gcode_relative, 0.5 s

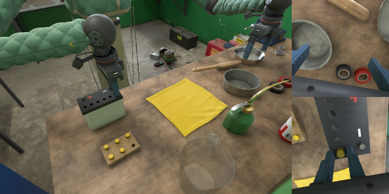R 709 -199 1015, 0 0 -100, -100 -5 0, 24. L 808 420 1021, 0 0 -100, 0 100 0, 110. Base. Camera 1150 -291 1396, -64 31 -70, 48 88 -5

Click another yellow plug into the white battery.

T1 G91 G1 X77.7 Y-12.6 Z6.9 A-0.1 B-0.1 C-0.5 S28.0
T2 G91 G1 X0.1 Y0.2 Z-0.2
